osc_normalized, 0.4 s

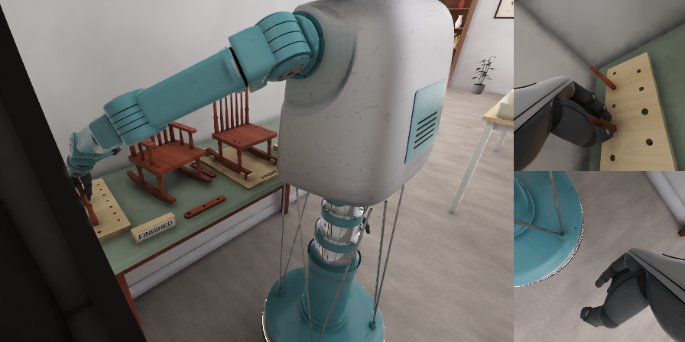R 36 -299 458, -66 -6 -75, 74 7 -67, 24, tips 15 19 124, 16 74 126, 6 43 74. L 579 552 771, 0 0 -100, -89 -46 0, 8, tips 15 -34 124, 25 -56 125, 7 -59 125. Base. Camera -308 646 1260, 63 -60 -49, -69 -73 0

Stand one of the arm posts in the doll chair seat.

[0.000, 0.000, 0.000, 0.000, 0.000, 0.000, 0.49, 0.000, 0.000, 0.000, 0.000, 0.000, 0.000, 0.000, 0.000, 0.000, -0.002, -0.003, 0.214, 0.006, -0.019, -0.046, 1.00, 0.000, 0.000, 0.000, 0.000, 0.000, 0.000, -0.005, 0.007, -0.003, 0.000, 0.000, 0.000]
